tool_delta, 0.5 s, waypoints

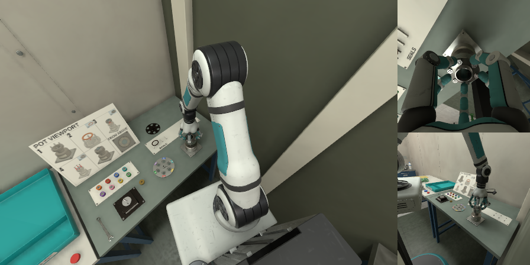R -49 759 537, 0 100 0, 56 0 -83, 58, tips 0 -34 145, 33 -13 145, 28 27 146, -22 32 146, -35 -10 146. Camera 885, 0 80 60, 100 0 0

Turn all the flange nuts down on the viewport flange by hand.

R499503491499500451506t500495500i504499500m500503500r497503500l496499499
